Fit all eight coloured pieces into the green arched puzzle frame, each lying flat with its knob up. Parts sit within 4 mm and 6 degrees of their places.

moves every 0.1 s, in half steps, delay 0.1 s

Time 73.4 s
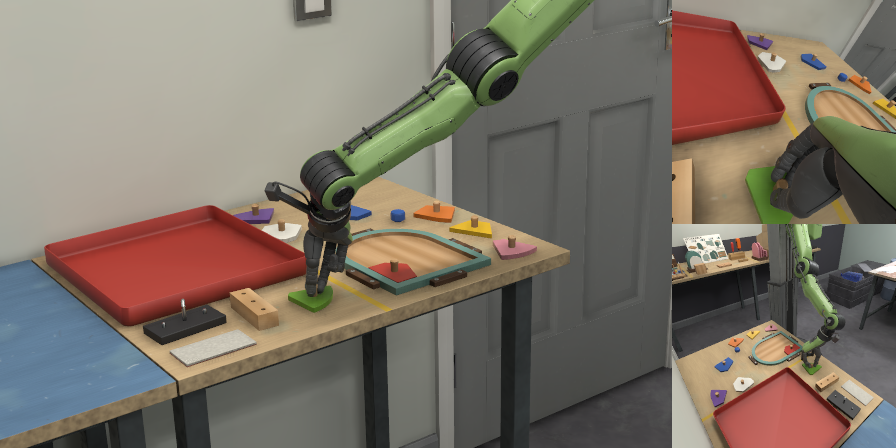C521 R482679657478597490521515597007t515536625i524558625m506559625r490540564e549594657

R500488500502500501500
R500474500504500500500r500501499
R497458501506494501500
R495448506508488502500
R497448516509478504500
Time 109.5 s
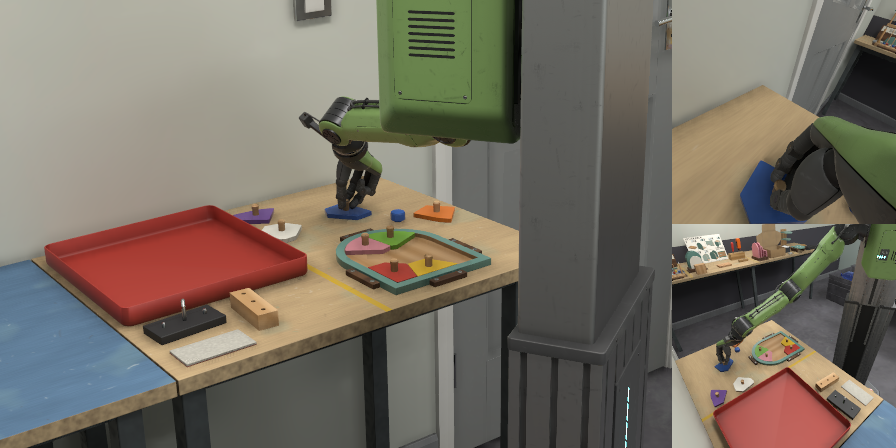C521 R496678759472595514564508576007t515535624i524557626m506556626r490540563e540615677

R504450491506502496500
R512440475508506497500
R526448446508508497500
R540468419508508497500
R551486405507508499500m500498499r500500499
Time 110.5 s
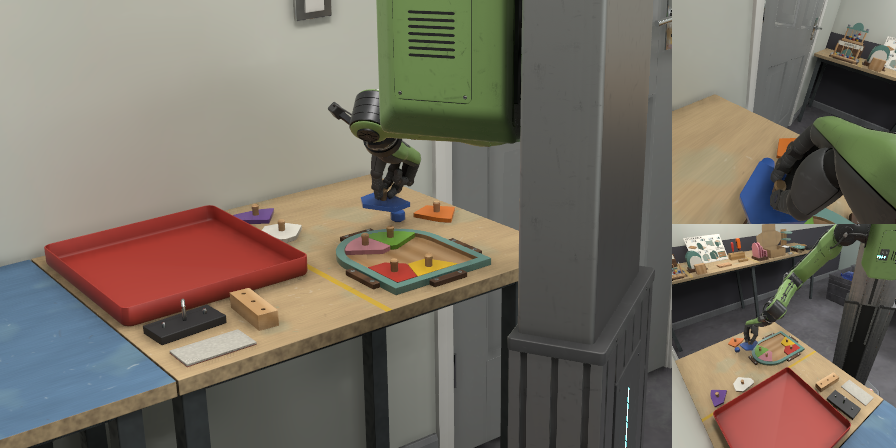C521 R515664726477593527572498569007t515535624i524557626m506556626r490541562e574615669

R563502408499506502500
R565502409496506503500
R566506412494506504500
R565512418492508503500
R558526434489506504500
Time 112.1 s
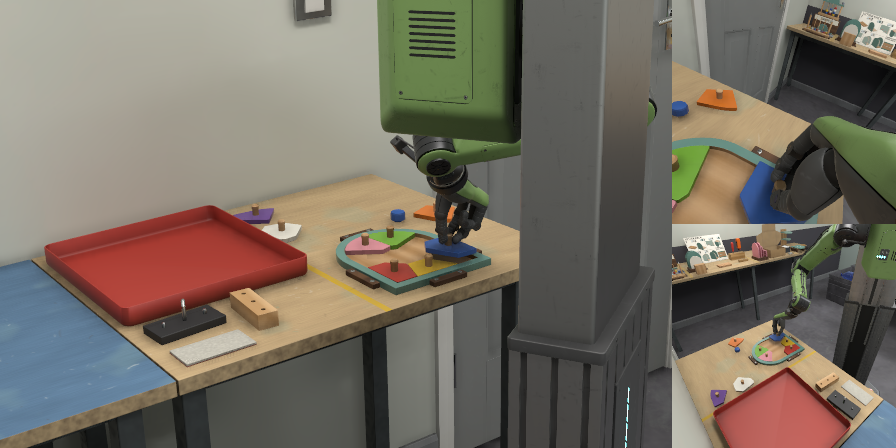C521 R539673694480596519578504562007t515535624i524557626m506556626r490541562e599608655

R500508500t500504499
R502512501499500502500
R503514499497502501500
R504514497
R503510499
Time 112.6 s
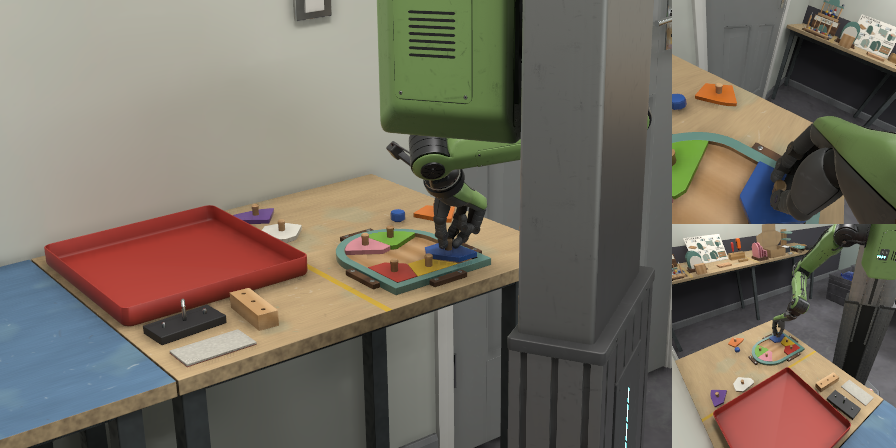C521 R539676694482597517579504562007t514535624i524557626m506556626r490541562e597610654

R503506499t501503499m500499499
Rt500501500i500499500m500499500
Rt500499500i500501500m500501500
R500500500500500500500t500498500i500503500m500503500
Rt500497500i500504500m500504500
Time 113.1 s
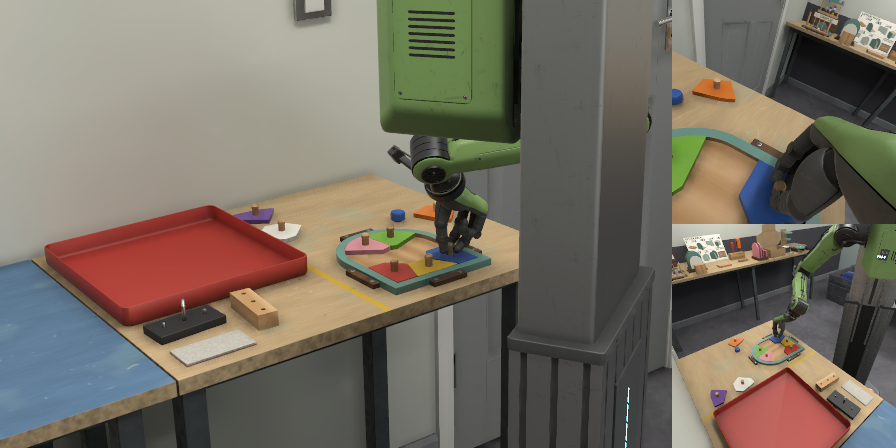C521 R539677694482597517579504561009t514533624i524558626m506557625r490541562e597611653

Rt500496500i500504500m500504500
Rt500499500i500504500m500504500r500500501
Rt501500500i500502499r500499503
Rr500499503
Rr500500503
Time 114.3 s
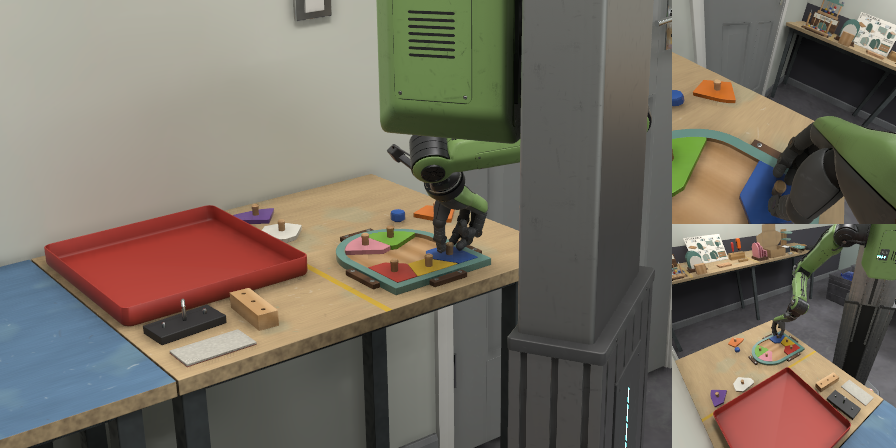C521 R539676694482597517579504561021t515529624i524565625m506565625r490540566e598610654

R487452532512512493500
R479464559513522491500
R477484582511530490500
R480500594509534491500
R485504597508536493500
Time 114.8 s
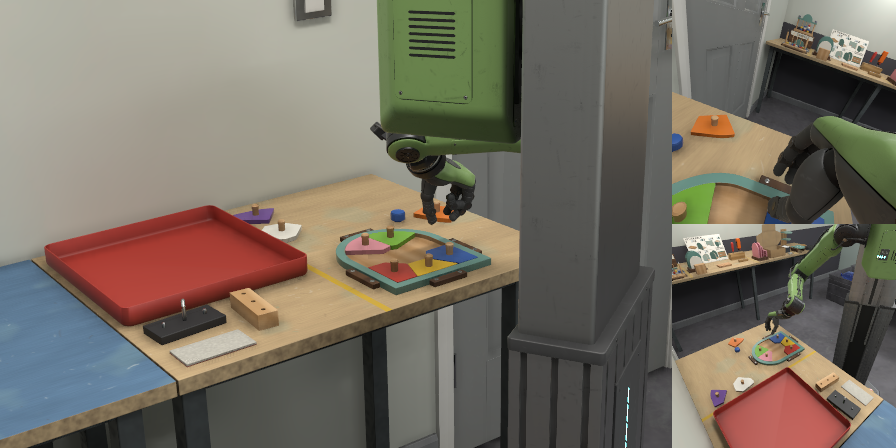C521 R536667705492595529587493549023t515528624i524566625m506566625r490540566e588613661

R487502598505538494500
R491502595503538495500
R495500590500536496500
R501498587499536497500
R507496583499536502500
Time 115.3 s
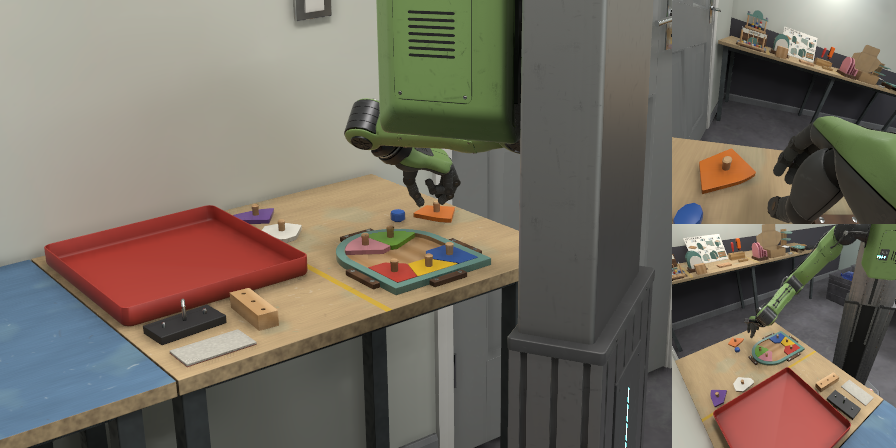C521 R534668731508595531598487516023t515528624i524566625m506566625r490540566e565617671

R511496576498536504500
R514494564496530503500
R515492549497524505500
R511494532498518504500
R509494518499512502500
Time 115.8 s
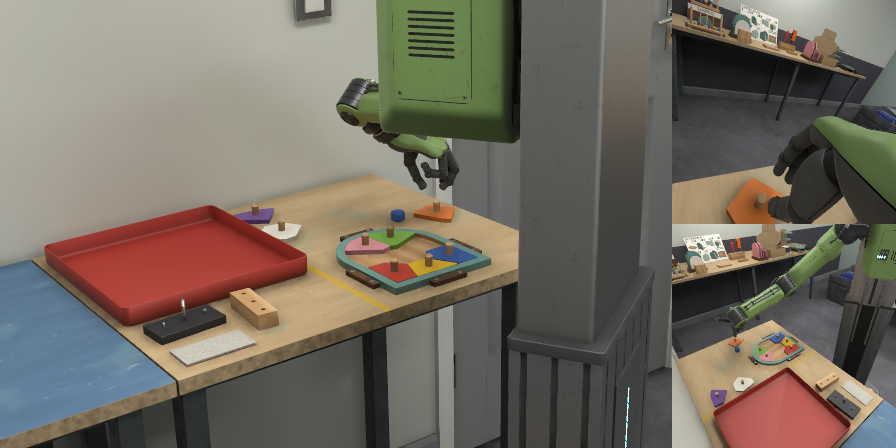C521 R537667750514596524599489487023t515528624i524566625m506566625r490540566e546610681

R506496507
hold
R500500500500500500500
hold
hold
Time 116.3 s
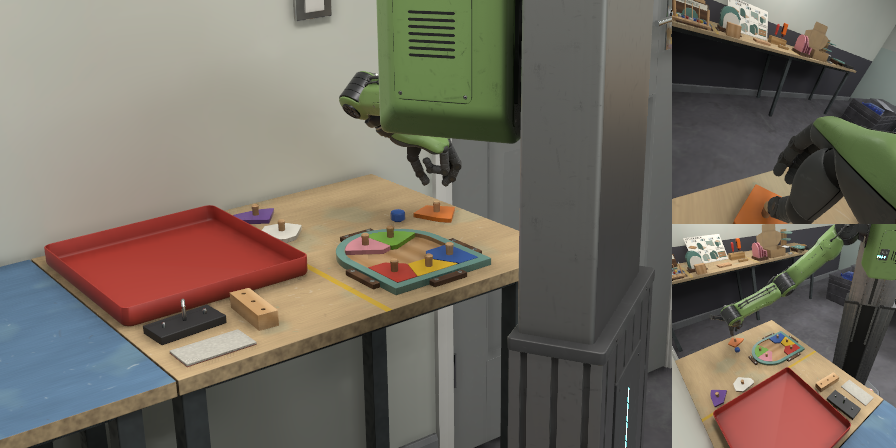C521 R538666752514596523598490482023t515528624i524566625m506566625r490540566e543607683

R500516500501500503500
R500534500500500504500
R500548500501498507500
R500550500501498507500t500505500i500496500m500496500
R501540498501500507500t500506500m500495500
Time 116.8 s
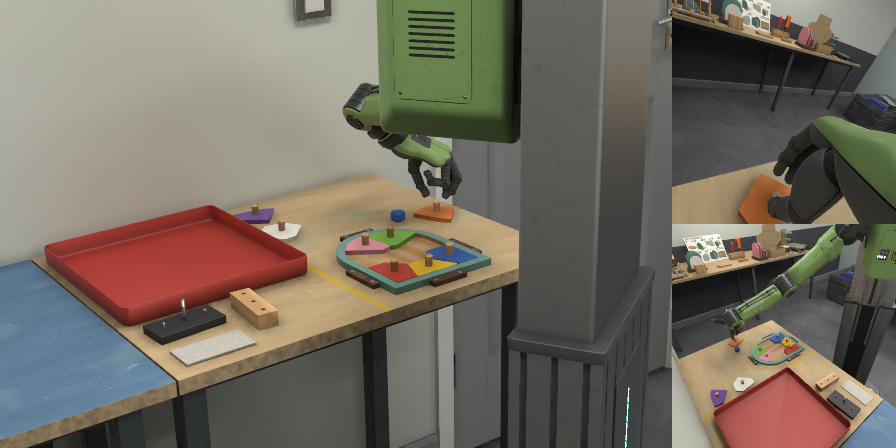C521 R538674752510597523598494482022t515528624i524566625m506565625r490540566e541608683

R500526500i500495500m500495500
R500512500t500505500i500495500m500495500
Rt500504500i500495500m500495500
Rt500505500i499495500m500494500
Rt500500499m500499500
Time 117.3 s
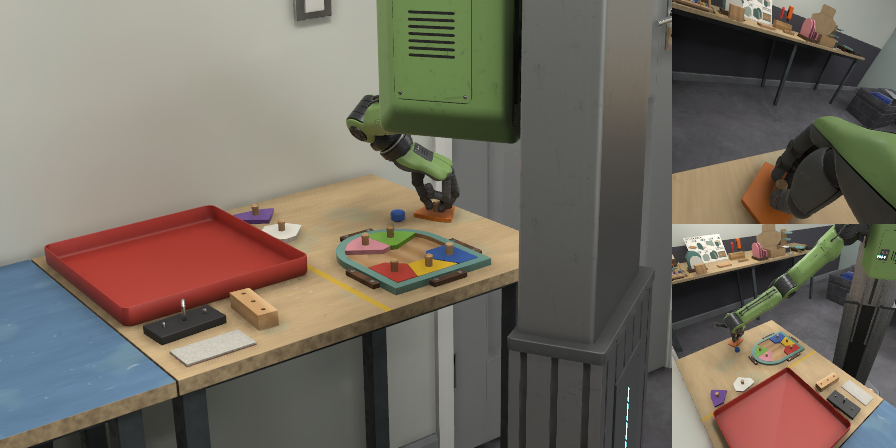C521 R538679752508597524598496482008t515535625i524558626m506558626r490540566e539608682

Rt500505498i499498499m500498498r500500499
Rr500500498
R500498500i500500499m500499499r500500497
R500484500499500497500t501504499r500500497
R500468500500500496500
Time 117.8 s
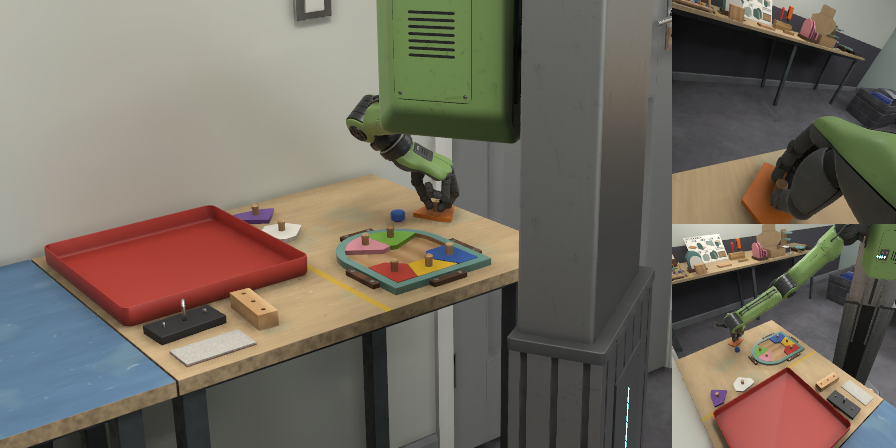C521 R538678752508597524598496482007t515536624i524558625m506558625r490540563e539608682

R499452506501492494500
R500444513503482493500
R504452520505472494500
R509466522507466494500
R509482522509462495500
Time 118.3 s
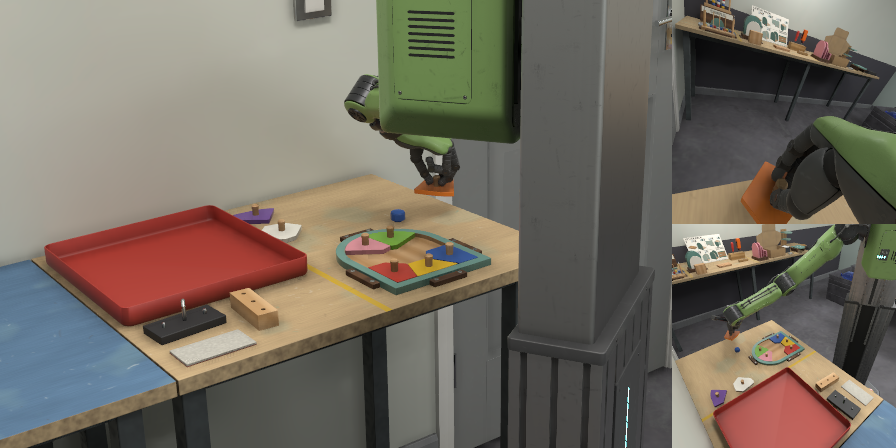C521 R538666755510596528600490497007t515536624i524559625m506558625r490540562e547609683

R509492519509462495500
R506498516509462495500
R506496516509464495500
R503498512508464497500
R499498511508462497500
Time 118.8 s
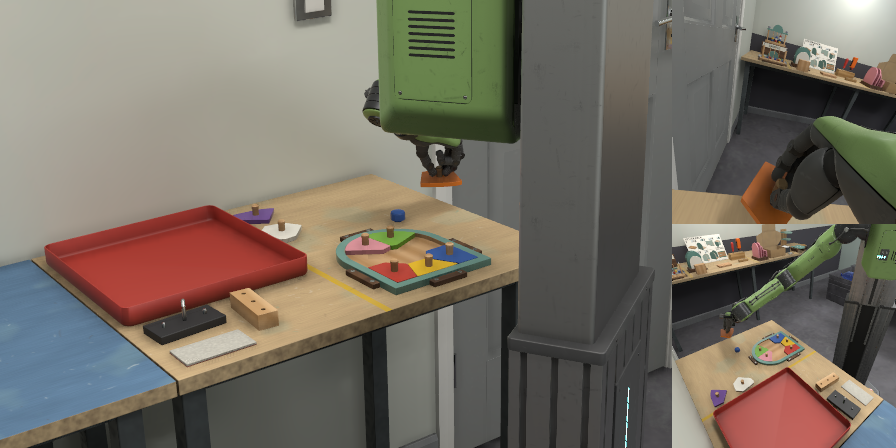C521 R540664761503593538594485530007t515536624i524559625m506558625r490540562e561609680

R494498504506462496500
R490496502506462496500
R488498497505462498500
R486498493504462500500
R485498491504462500500
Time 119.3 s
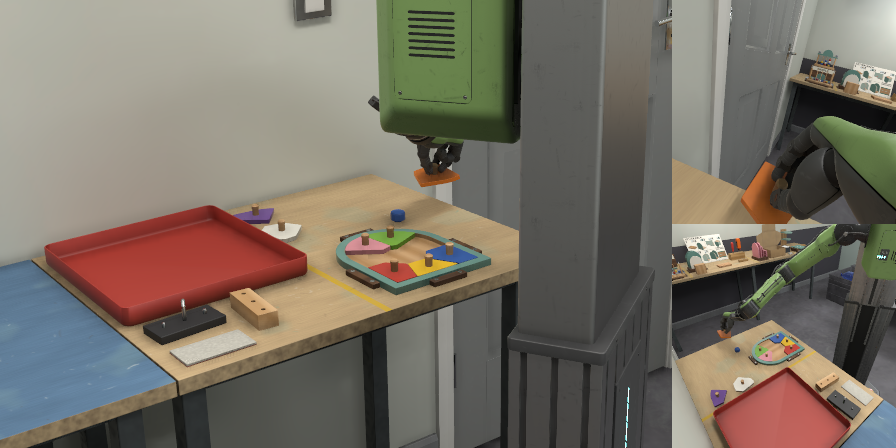C521 R538664762491590542577479560007t515536624i524559625m506558625r490540562e574605679

R483498490503462499500
R483500490502462501500t499503499r500501499
R484500488500462500500
R484500486500462500500
R485502484497462501500
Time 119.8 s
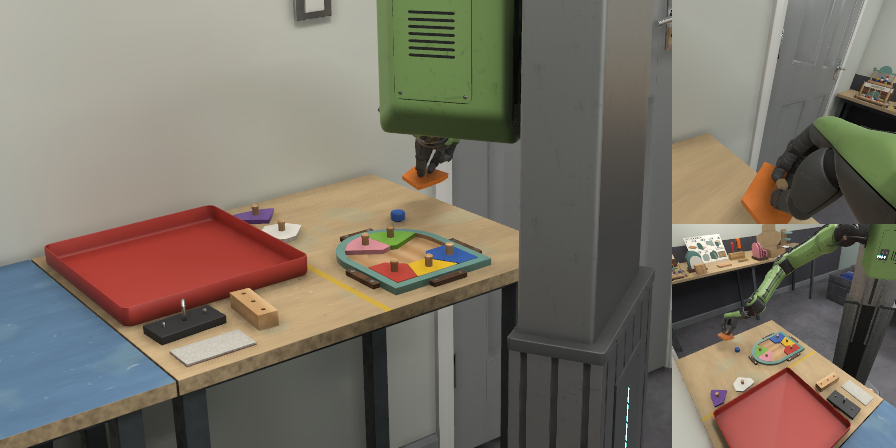C521 R533663759478590538551478583007t515536624i524558625m506558625r490541561e585597679

R484502483497462501500
R484502482496464500500
R486502482494462499500
R487502481491462500500
R487502481491464500500
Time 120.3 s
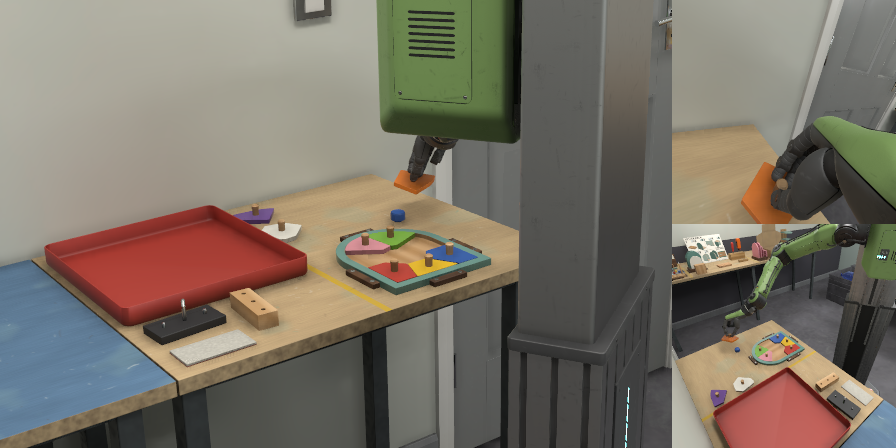C521 R528664754466591524519481596007t515536624i524558625m506558625r490541561e591586682

R485502480491464500500
R486500478490462498500
R489500477490462498500
R490500475489464499500
R489500473489464499500
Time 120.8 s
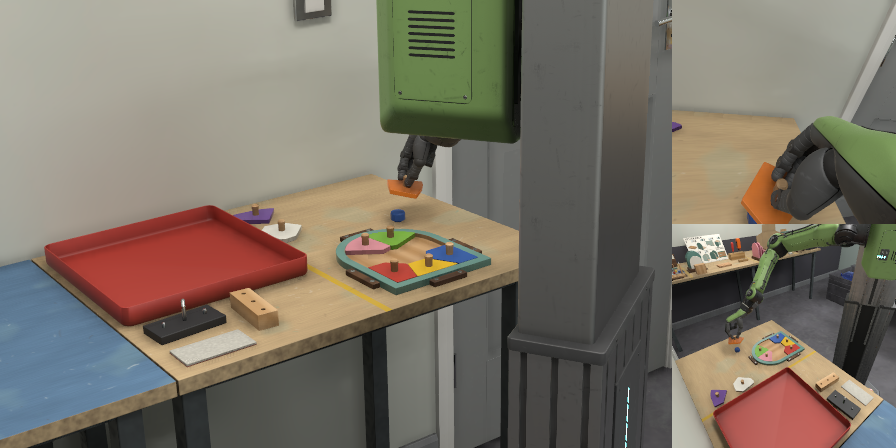C521 R525664747462593503486491599007t514536624i524558625m506558625r490541561e590575687

R492498470489464499500
R494498466487464499500
R495498464487464499500
R496496463489464499500
R496494461489462499500
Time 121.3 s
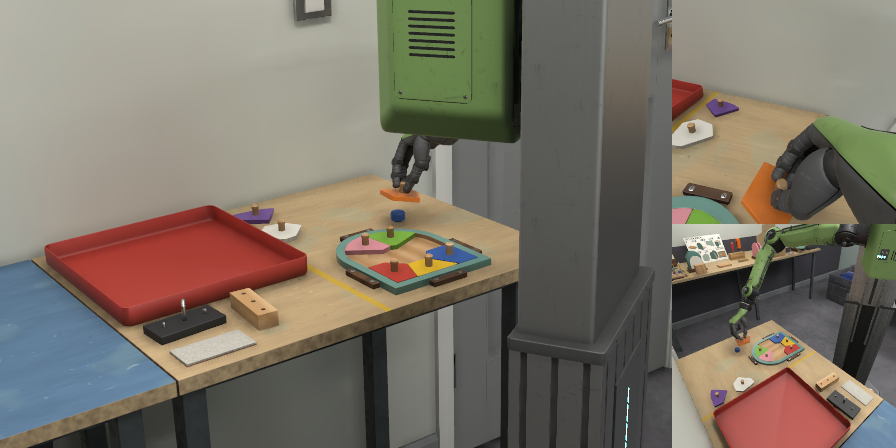C521 R523664738466592481454501589007t514536624i524558625m506558625r490541561e588568690

R497492459489462499500
R498492457489464499500
R499490455489464499500
R503494451492462498500
R509502444495464497500
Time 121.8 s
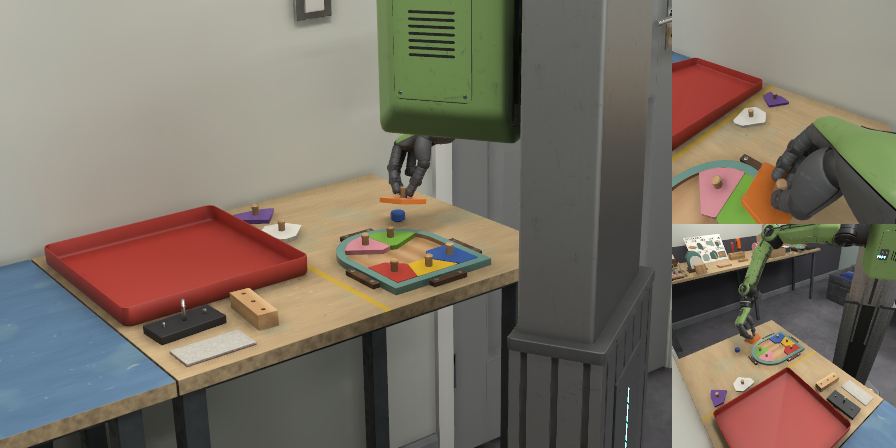C521 R522662726476589462426509567007t514536624i524558625m506558625r490541561e584563693

R522522435499470497500t501503499m500498499
R532538431504476495500
R528544445513488495500
R517538468521496497500
R506524487519502498500
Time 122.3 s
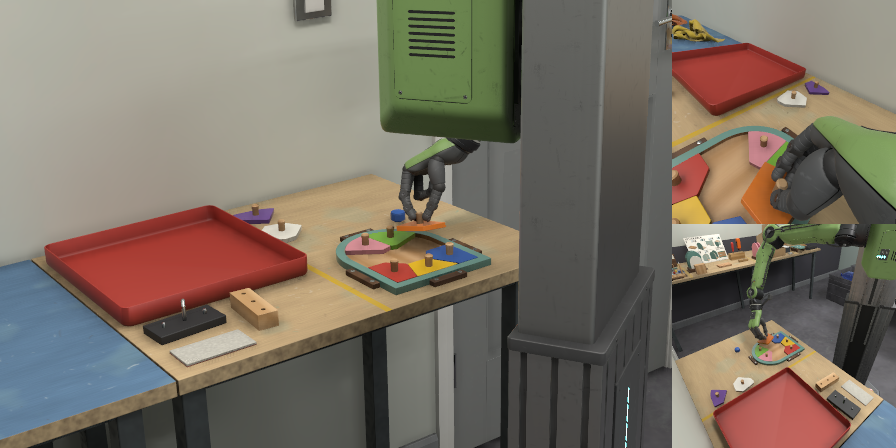C521 R529670710488592463414509551007t515536624i524558625m506558625r490541561e586564692

R498512499513502500500
hold
hold
hold
R500504500503502499500
R500506500504502500500
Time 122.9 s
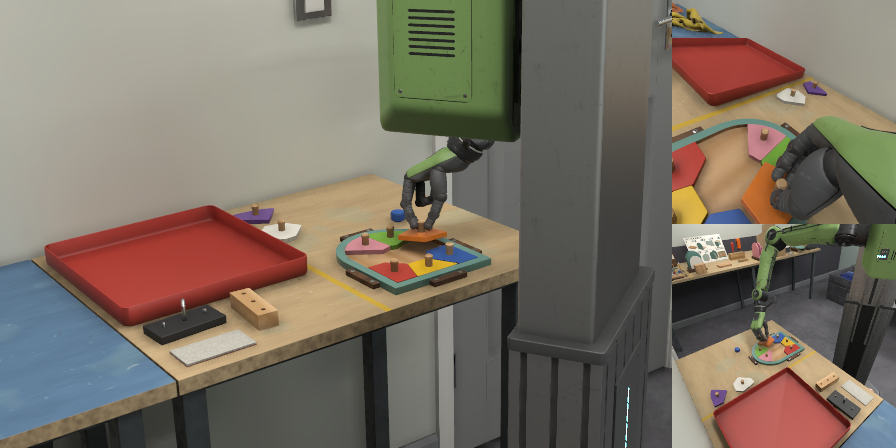C521 R529673710488595471415505552007t515536624i524558625m506558625r490541561e590567689

R499508497506500501500
R499510497511500501500
R499512497512500503500
R499510497509500504500
R503510499507500503500
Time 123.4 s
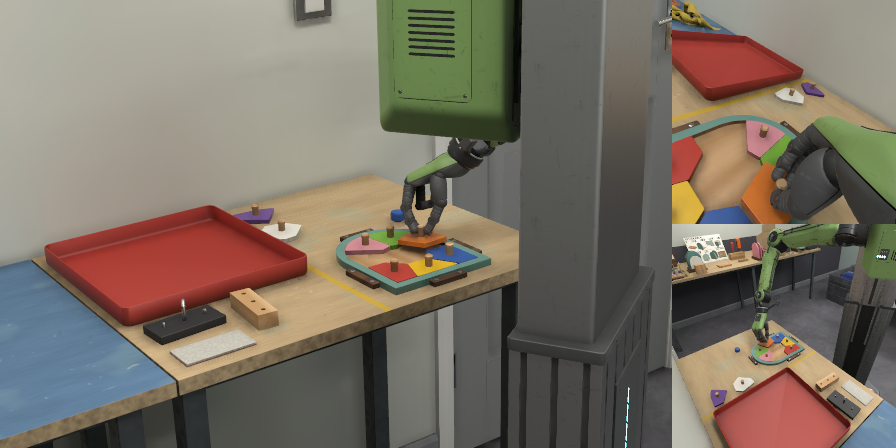C521 R529675710487597478415500553007t515536624i524558625m506558625r490541561e593571686

R501508498505498503500
hold
R500502500
hold
hold
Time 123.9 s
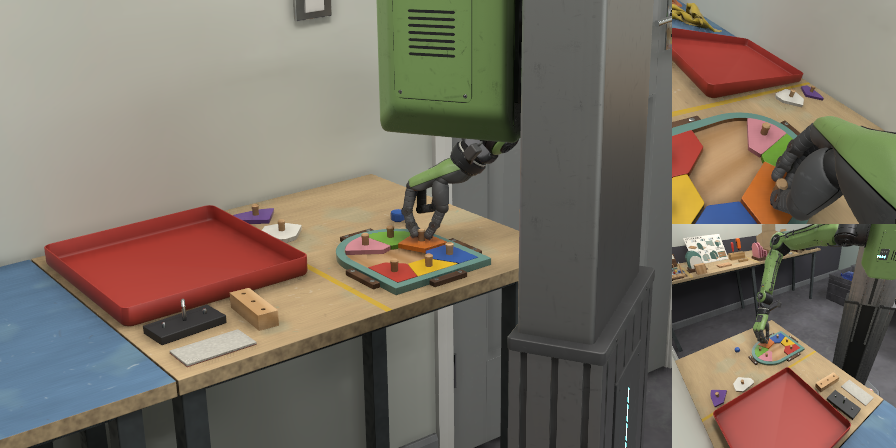C521 R529677710485597482415496552007t515536624i524558625m506558625r490541561e595574683

hold
hold
R501502498502500501500
R501504498504500502500t500502500
Rt500501500i500499500m500499500
Rt500499500i500501500m500501500
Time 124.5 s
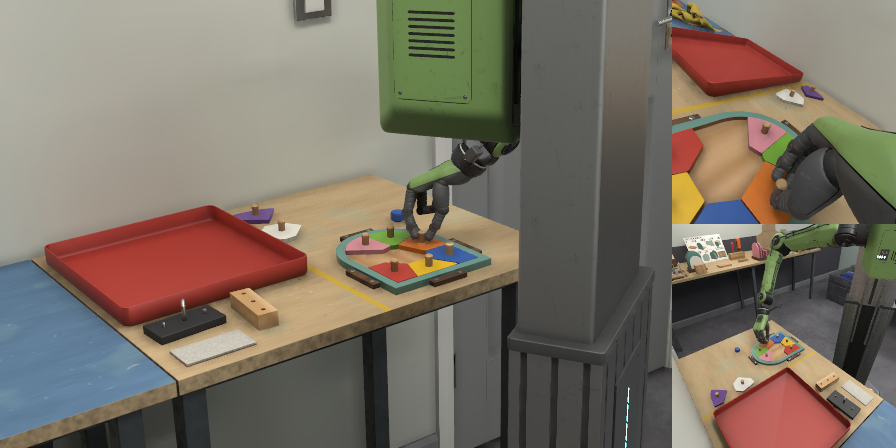C521 R529678710484597483415495552008t515535624i524558625m506558625r490541561e596575683

Rt500498500i500502500m500502500
Rt500497500i500503500m500503500
hold
Rm500503500r500499502
Rr500499503
Rr500499504
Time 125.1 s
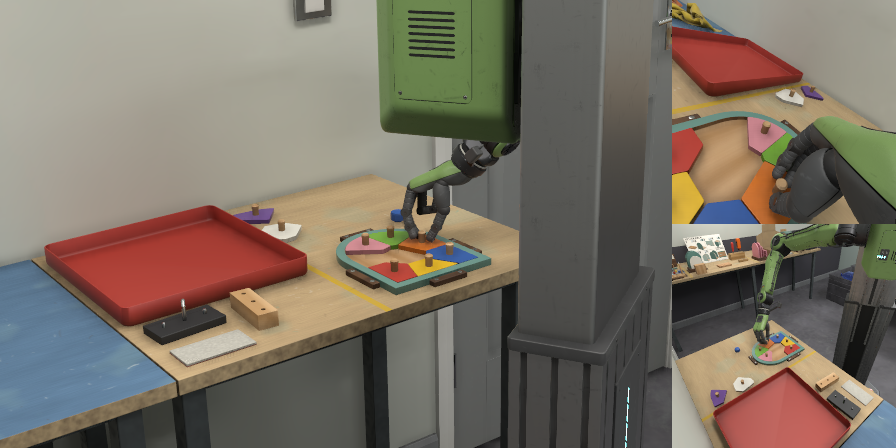C521 R529678710484597483415495552014t515532624i524562625m506561625r490541562e596576683

hold
Rt500499500
hold
hold
R500494500496500500500t500496500i500504500m500503500
R502488501491498500500
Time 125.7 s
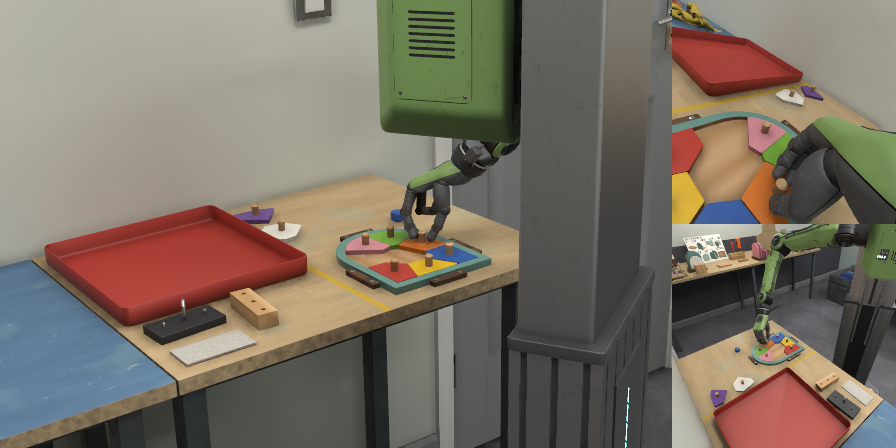C521 R529678710484597483415495552016t515531624i524562625m506563625r490540566e596576683

R502480501484496497500
R497472505479498497500m500501500
R484458525475502497500
R473450543476510500500
R472460555486520502500
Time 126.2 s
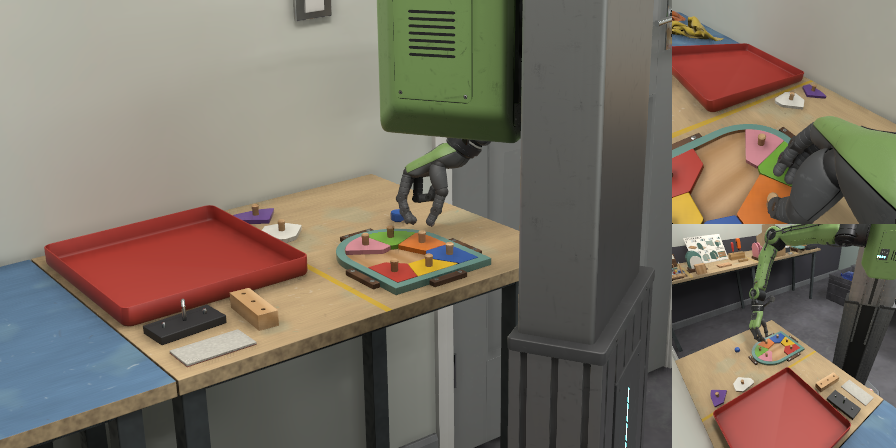C521 R527670713486593466414506552023t515528624i524566625m506566625r490540566e589567690

R478476560498530504500
R484488557506534505500
R489496552508534506500
R492500549511532505500
R493500548513532506500
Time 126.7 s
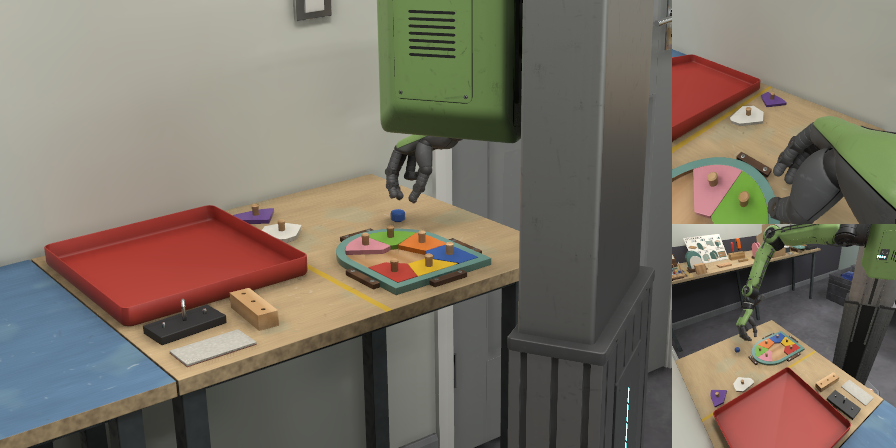C521 R522665728473592472432502573023t515528624i524566625m506566625r490540566e587566691

R494500541513530506500
R495500533509526504500
R497500525507518503500
R496500518505512503500
hold
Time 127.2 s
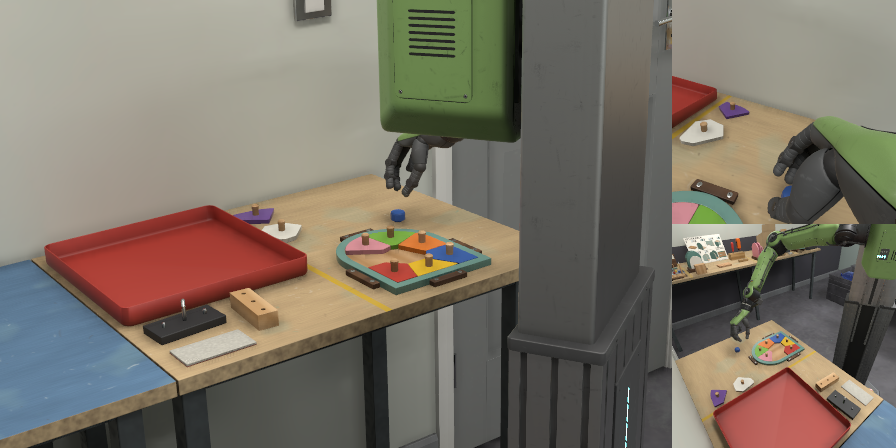C521 R521665738464593487450493586023t515528624i524566625m506566625r490540566e590572688

hold
hold
B500500505
B500500518
B500500537
R496498500 B500500553
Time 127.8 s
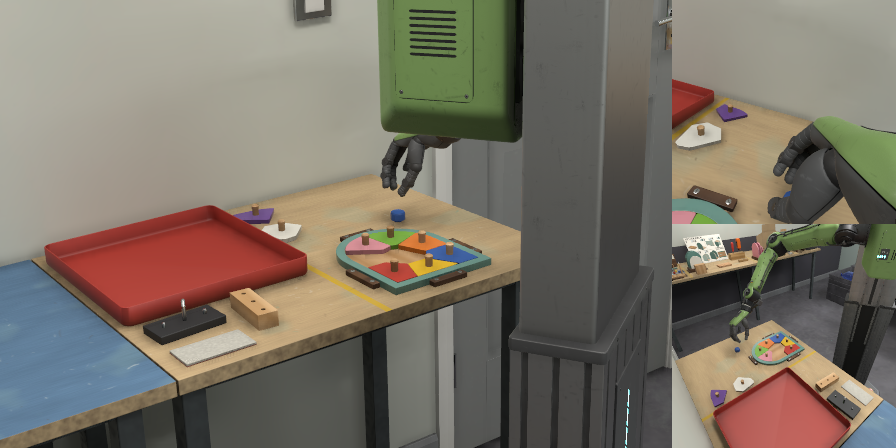C521 R518665738464593488450492586023t515528624i524566625m506566625r490540566e588574688

B500500561
R496500498 B500500559
B500500550
B500500535
R502500501 B500500516
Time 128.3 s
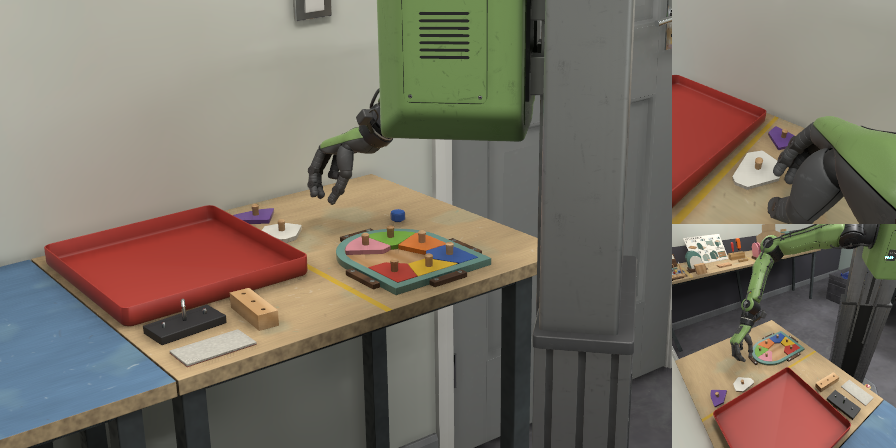C521 R484665730468593481433492574023t515528624i524566625m506566625r490540566e563573695

R504500502500502500500
hold
R502500501500500500500
hold
R498500499
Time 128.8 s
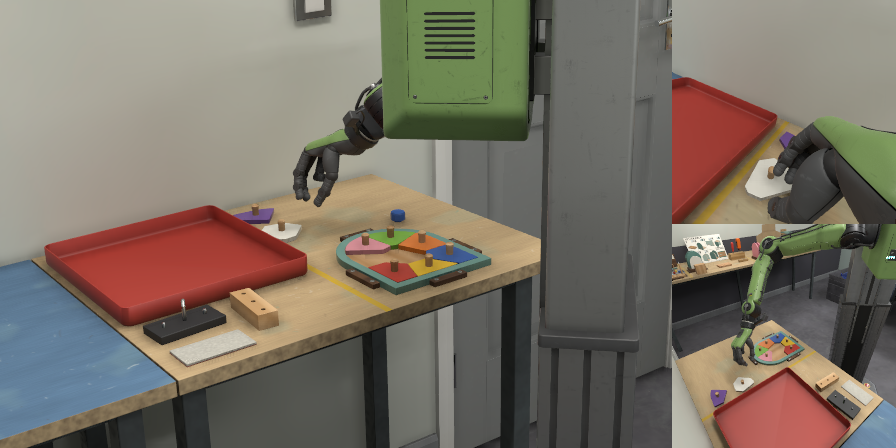C521 R480665728468593480432492573023t515528624i524566625m506566625r490540566e560573696

hold
hold
R498500504502504501500
R495502506503510504500
R490504511504516506500
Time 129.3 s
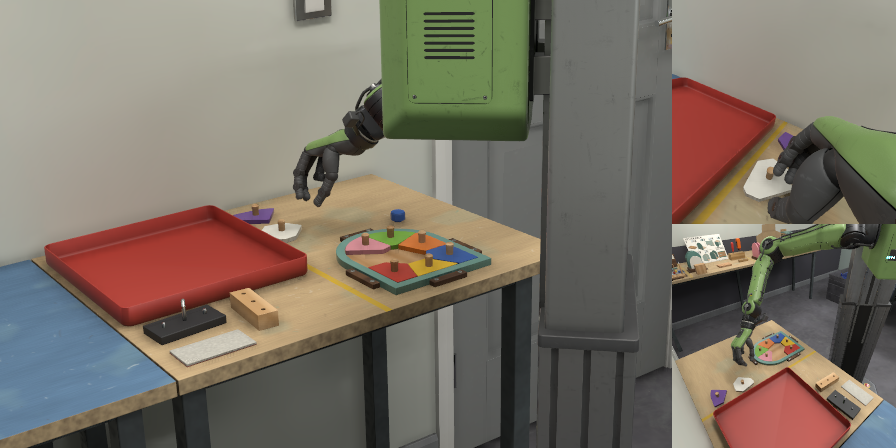C521 R480665729467593481433491574023t515528624i524566625m506566625r490540566e560574696

R486504516507522508500
R481506522509528509500
R476506526509532509500
R473508529509534509500
R470508530508534506500
